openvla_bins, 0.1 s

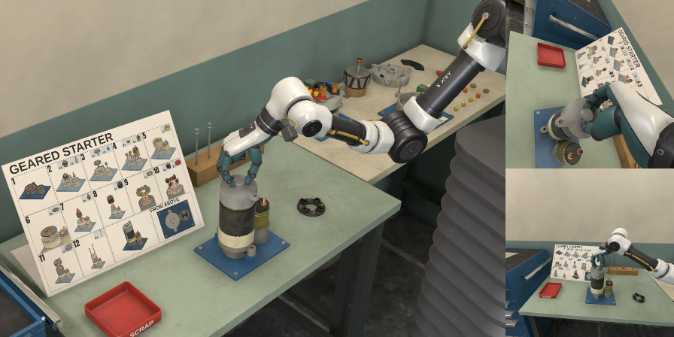R -29 25 1571, -5 83 56, -99 2 -12, 18, tips 15 30 124, 23 64 125, 6 63 125, -10 42 56, -22 42 51. Base. Camera 1107, 5 -83 -56

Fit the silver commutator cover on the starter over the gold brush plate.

128 129 129 128 128 128 9 128 128 128 128 128 128 128 128 128 128 128 128 128 128 128 128 128 128
